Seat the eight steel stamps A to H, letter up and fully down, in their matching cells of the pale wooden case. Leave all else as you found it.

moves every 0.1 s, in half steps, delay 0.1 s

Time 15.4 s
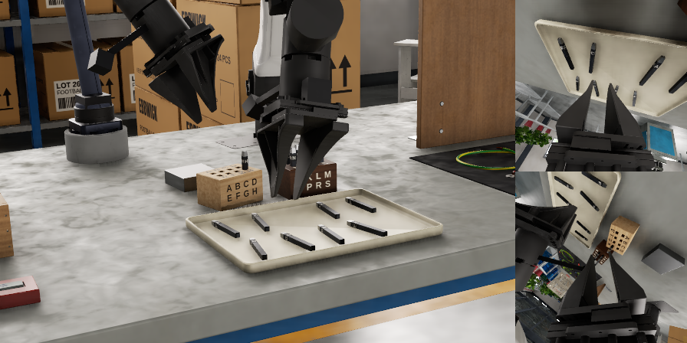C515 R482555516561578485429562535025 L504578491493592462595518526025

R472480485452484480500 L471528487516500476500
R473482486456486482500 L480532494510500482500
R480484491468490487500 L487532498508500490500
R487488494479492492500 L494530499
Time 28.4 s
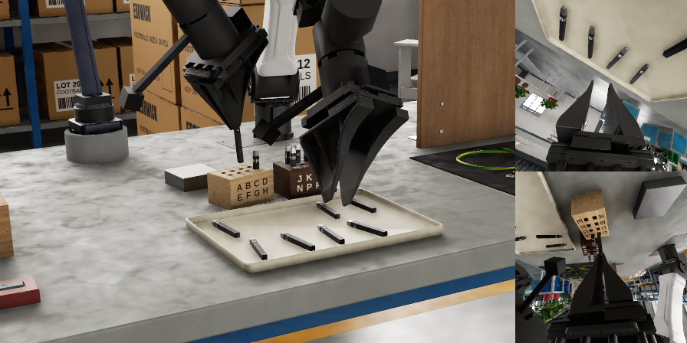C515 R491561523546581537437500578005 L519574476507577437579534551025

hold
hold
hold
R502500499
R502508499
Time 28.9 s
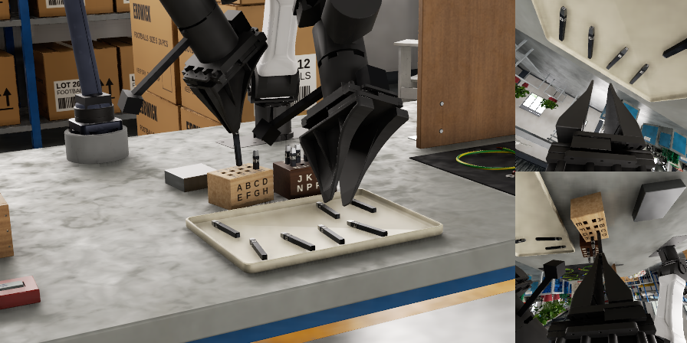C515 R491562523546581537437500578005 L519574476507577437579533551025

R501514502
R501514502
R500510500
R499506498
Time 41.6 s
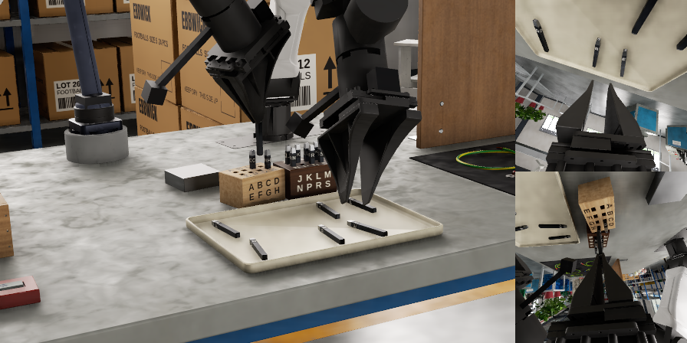C515 R499559521547580537438501578005 L525575478503584445591520535025

R503504498500500496500
hold
hold
hold
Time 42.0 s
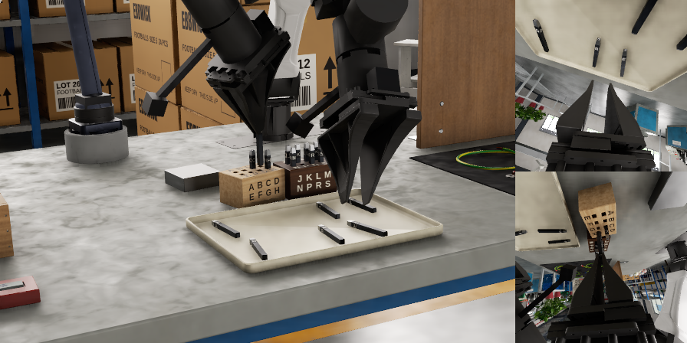C515 R499562521548580537438501578005 L525575478503584445591520535025

R500504500500500500500
R500512500
R501518497
R502520499
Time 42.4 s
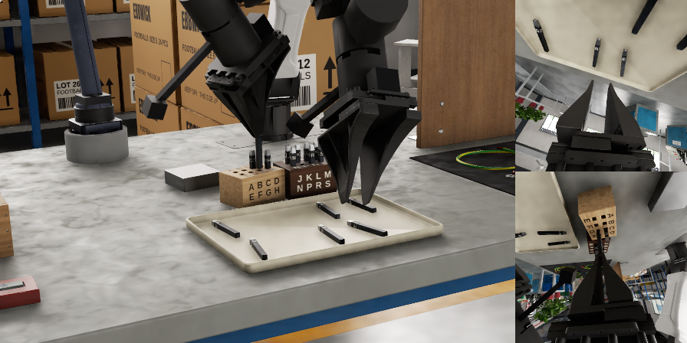C515 R499563521547580537438501578005 L525575478503584445591520535025

R502516499
R501508497
hold
R500502500
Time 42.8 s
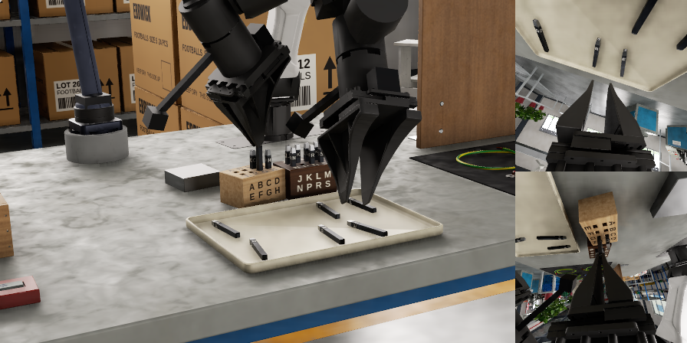C515 R499566521547580537438501578005 L525575478503584445591520535025

hold
hold
R501508502
R500518500
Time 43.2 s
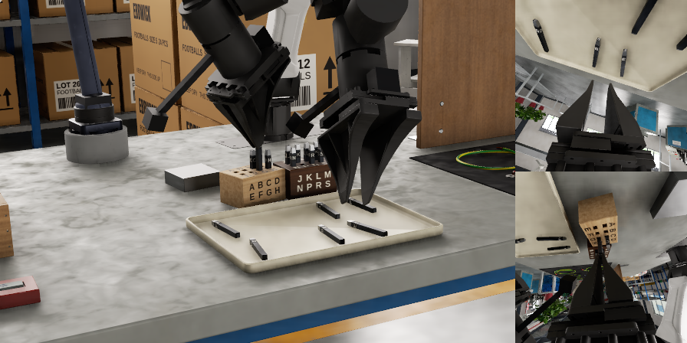C515 R499567521547580537438501578005 L525575478503584445591520535025

R501526497
R502526499500500500500
R501522497
R501518502
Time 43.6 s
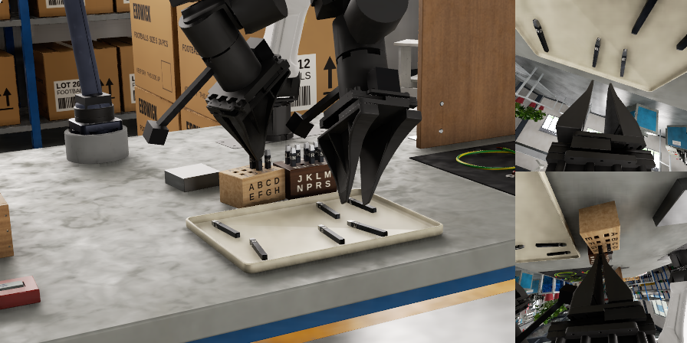C515 R499571521547580537438501578005 L525575478503584445591520535025

R499514498
R499508498500500500510
R500506500501500502508
hold
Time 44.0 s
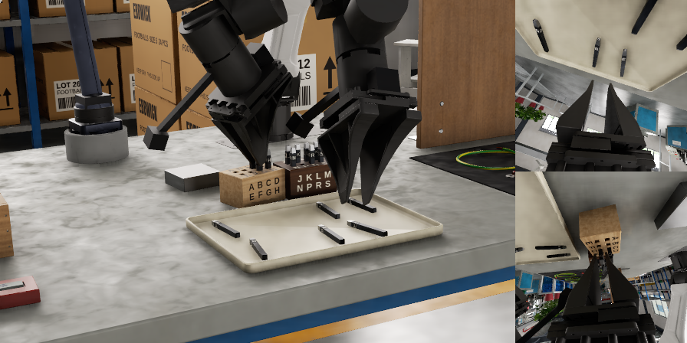C515 R499572521548580537438501578014 L525575478503584445591520535025

hold
R501500502500500500500
R500482500499500498500
R500460496498500497500 L503508501
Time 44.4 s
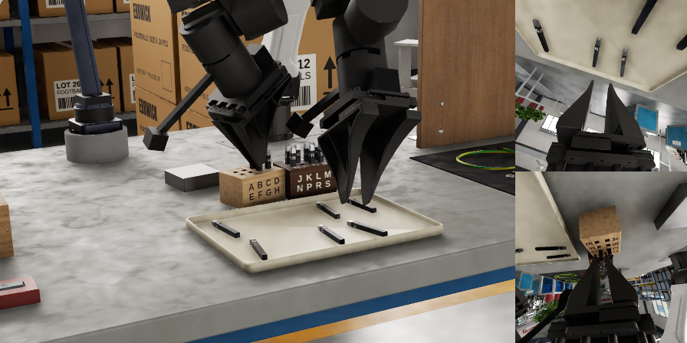C515 R499572521547580537438501578013 L525575478503584445591520535025

R495442496491498494500 L495510496504502495500
R492436495482494490500 L490514492507502489500
R484448489468490487500 L483522487512500481500
R479466489460486485512 L475528487514500477500
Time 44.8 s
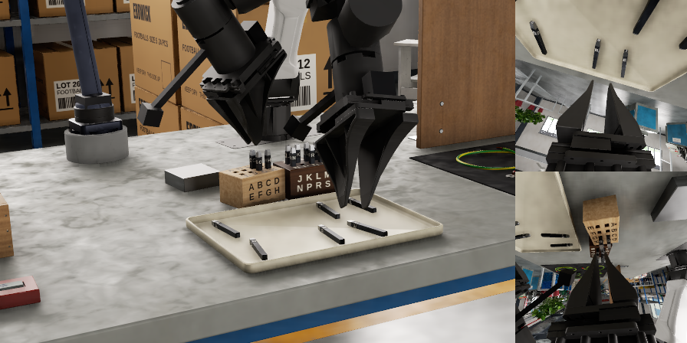C515 R497563520550581532436509576013 L523577477506585448592515535025

R472482489454482483500 L477534489512502478500
R473484486451482481500 L484536493509502485500
R472482485448482480500 L494534499
R473480484448482480500 L497528499
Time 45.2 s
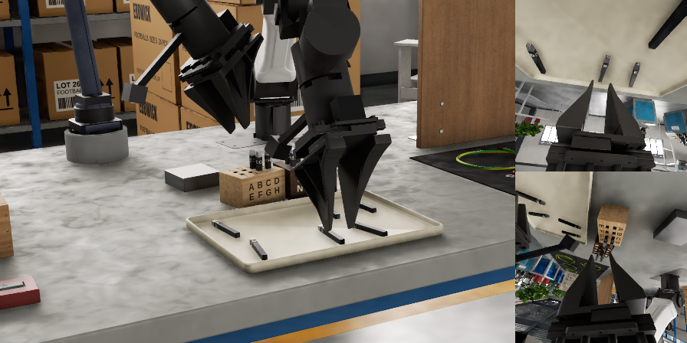C515 R492560518556582512431539561025 L520583476517587454594501535025

R473478484448482480500 L497518499
R471478483448482480500
R469478484448480480500
R470478486448480480500
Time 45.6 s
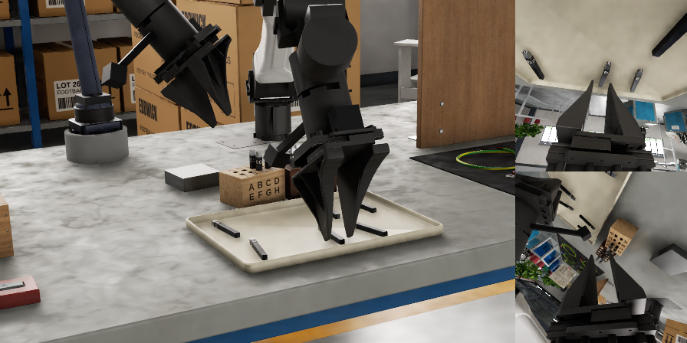C515 R487556514566575492431564534025 L519584475517587453594501535025

R474478488452482483500
R478480490457486484500
R483484492468490487500
R488490496480492491500 L502512503502500499475
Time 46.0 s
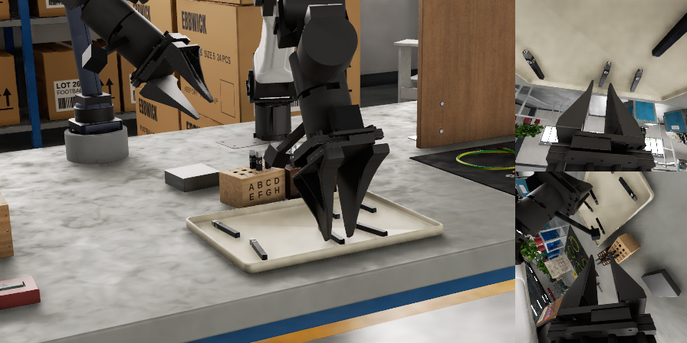C515 R482553512575562479437578504025 L519584475517587453594501535025

R493492497490496495500
hold
hold
L499506506
R498498501 L496488505503498501500
